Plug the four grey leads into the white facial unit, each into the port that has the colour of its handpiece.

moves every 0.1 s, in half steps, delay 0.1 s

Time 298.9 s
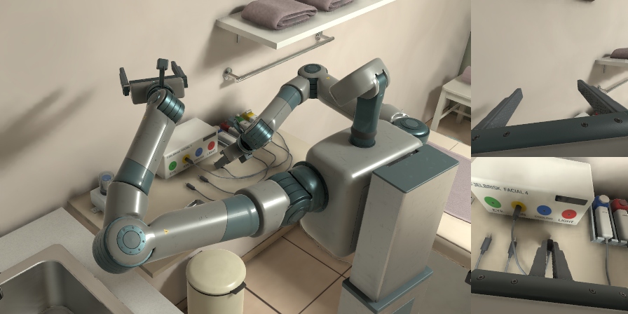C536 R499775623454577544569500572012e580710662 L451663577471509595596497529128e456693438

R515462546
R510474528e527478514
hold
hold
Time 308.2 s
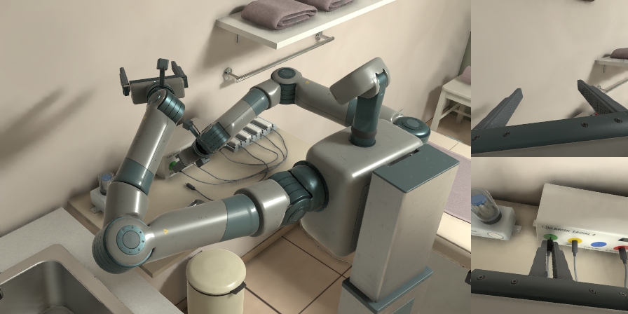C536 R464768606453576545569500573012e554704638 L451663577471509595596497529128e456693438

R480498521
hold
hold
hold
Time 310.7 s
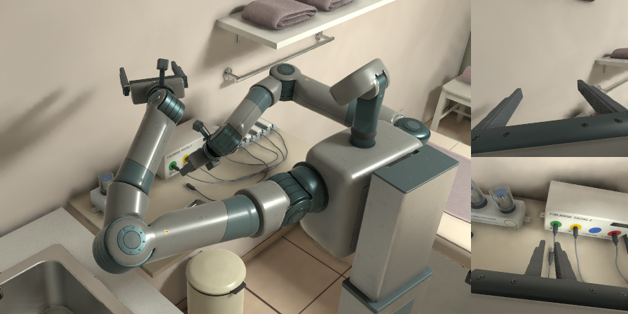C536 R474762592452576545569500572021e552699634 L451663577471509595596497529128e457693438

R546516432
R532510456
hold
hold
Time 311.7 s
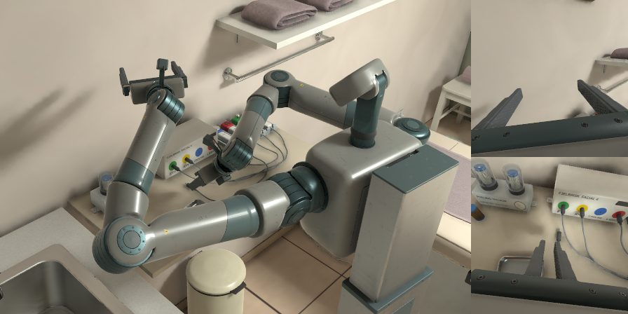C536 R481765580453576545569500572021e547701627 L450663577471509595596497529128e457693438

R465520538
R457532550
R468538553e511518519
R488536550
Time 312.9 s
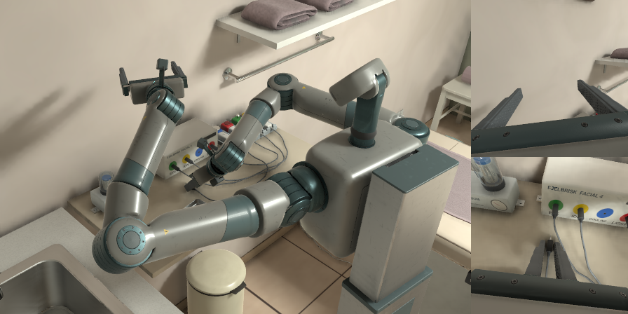C536 R476777594453576545569500572021e552708635 L450663577471509595596497529128e457693438

R504498500500500500479
hold
hold
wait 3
R501482498
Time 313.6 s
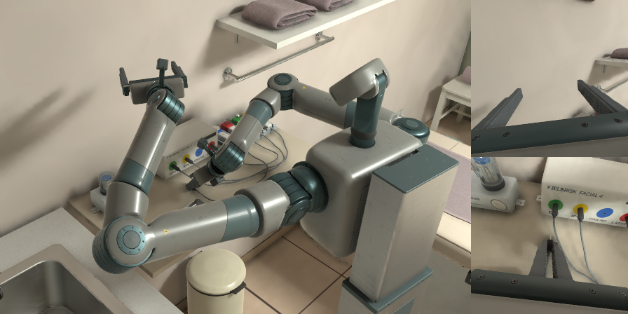C536 R477777594453576545569500572012e552708635 L450663577471509595596497529128e457693438

R499464497
R497440496
R501424503
R519430530
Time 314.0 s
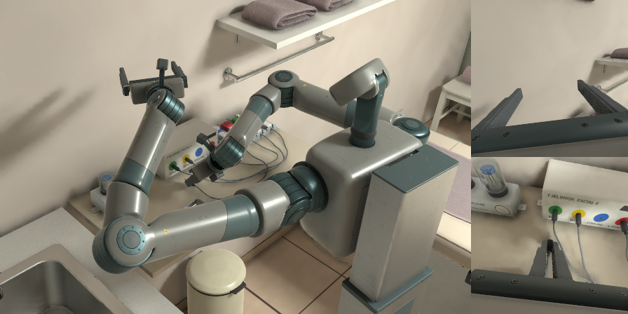C536 R476771594453576545569500572012e552705635 L450663577471509595596497529128e457693438

R541444561
R559468591e572474579
R570484605e585482588
R570500610e590492587
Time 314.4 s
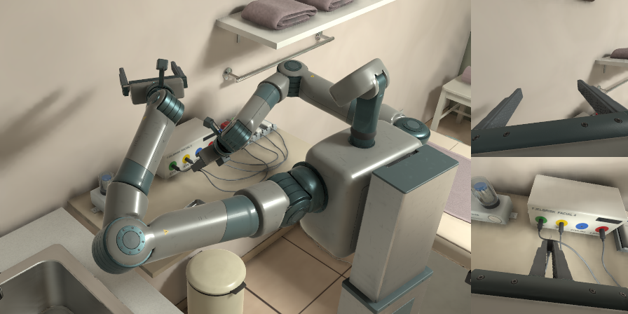C536 R482763604453576545569500572012e559699643 L450663577471509595596497529128e457693438

R563512602e588502579
R541522577
R522528549
R506524523
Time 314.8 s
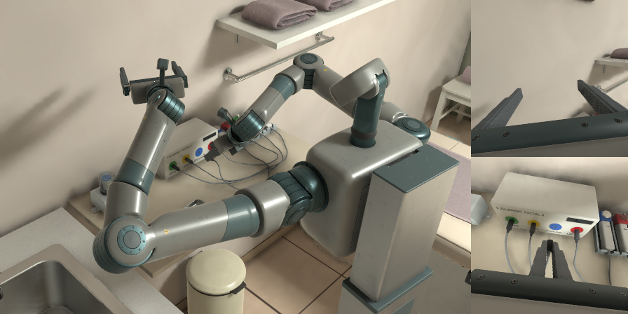C536 R491765620453576545569500572012e573699656 L451663577471509595596497529128e457693438

hold
hold
hold
R504498500
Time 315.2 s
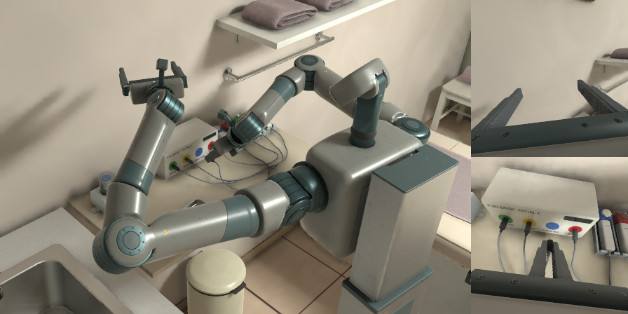C536 R491768622453576545569500572012e574701657 L450663577471509595596497529128e457693438

hold
hold
R490498511
R479498523
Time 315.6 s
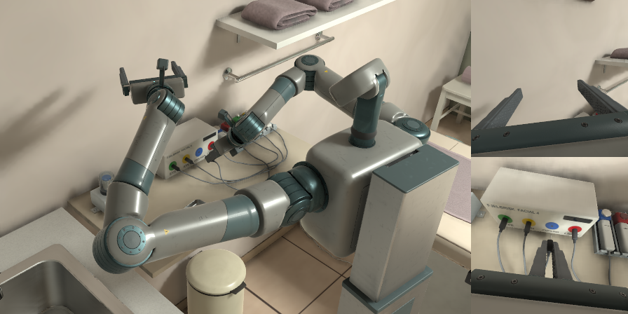C536 R491768622453576545569500572012e575701658 L451663577471509595596497529128e457693438

R474498529
R474498529501498503500
R476498526
R477498524
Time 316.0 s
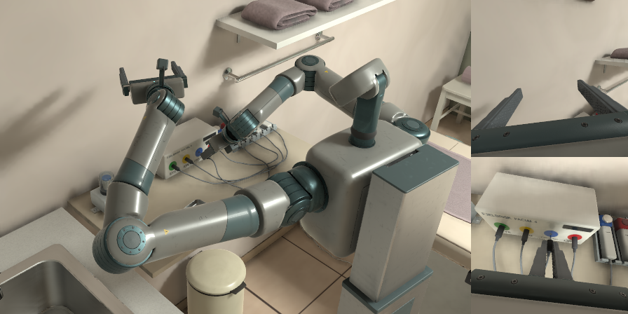C536 R487768626453576545569500572012e575701658 L450663577471509595596497529128e457693438

R477498522
R478498525500500500500
R480498521
hold
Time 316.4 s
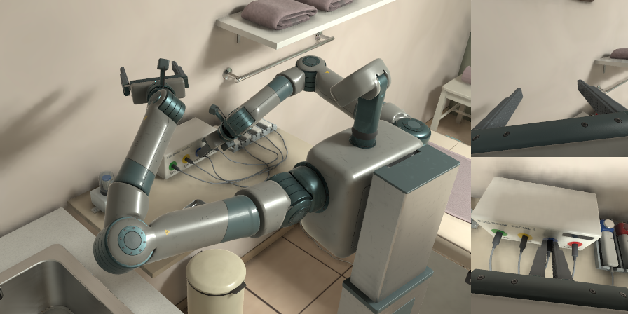C536 R484768629454577544569500573012e575702658 L451663577471509595596497529128e457693438

hold
hold
R496498507
R503496499
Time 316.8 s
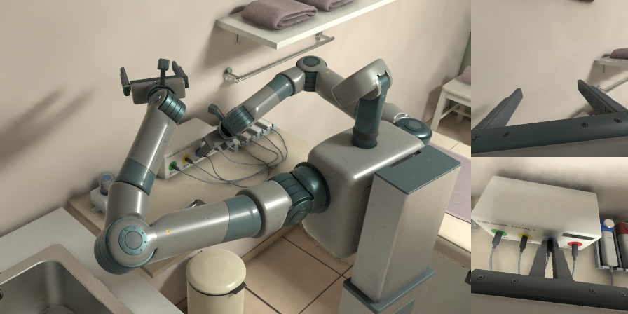C536 R484768629455578544569500572012e575702658 L451663577471509595596497529128e457693438

R505496498
hold
hold
hold
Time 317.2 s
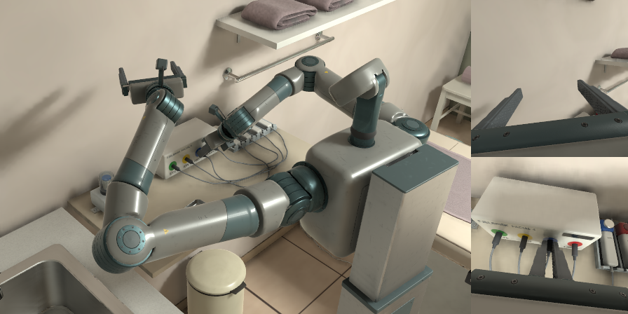C536 R484768629454577544569500572012e575702658 L450663577471509595596497529128e456693438

hold
R503496499
R503496499502500501516
Re496492495
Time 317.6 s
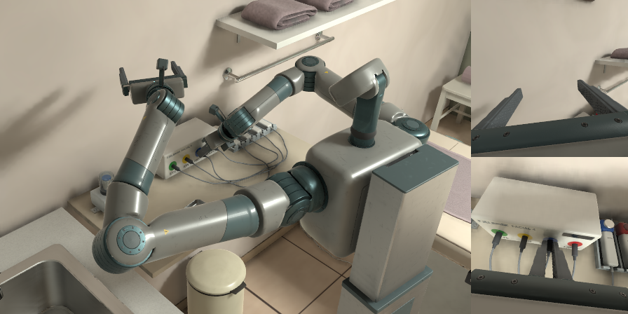C536 R484768629453577544569500573013e575702658 L450663577471509595596497529128e457693438

hold
hold
R506492496
R511482492
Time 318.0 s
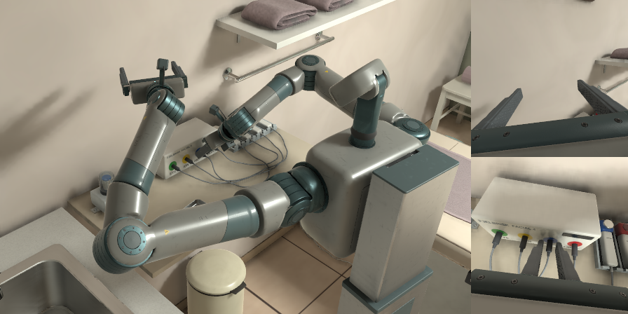C536 R484768629453576545569500573028e575701658 L451663577471509595596497529128e457693438

R521466486500500500505
R536448478
R560440475496500498530
R588446473494500495500
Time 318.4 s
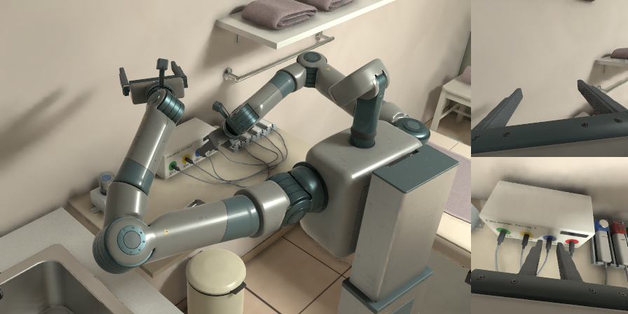C536 R486763627453576545569500573033e576698658 L450663577471509595596497529128e457693438

R606456478492500494528
R612466479493500492500e550466526
R600474484493500492509
R578482488
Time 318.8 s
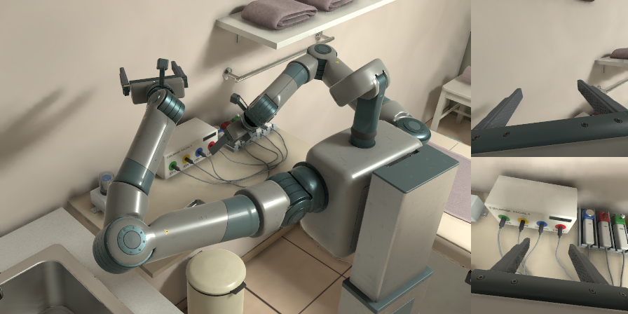C536 R504755623455579541568501573100e583692662 L451663577471509595596497529128e457693438

R552490491
R528494494497502496500
R513496497
hold
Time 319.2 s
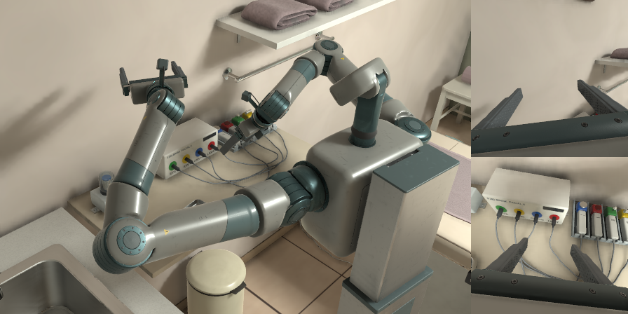C536 R512753621457581540569500573100e588689664 L451663577471509595596497529128e456693438

hold
hold
hold
hold
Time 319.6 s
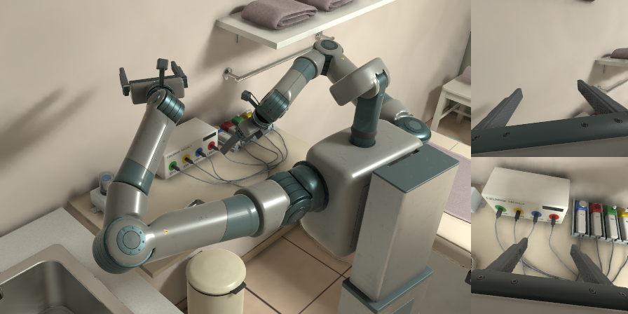C536 R512753621458582540569500572100e588689664 L450663577471509595596497529128e456693438

hold
hold
hold
hold
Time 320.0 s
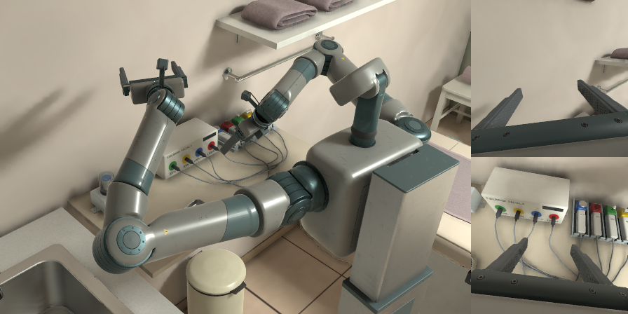C536 R512753621458582540569500572100e588689664 L450663577471509595596497529128e456693438

done
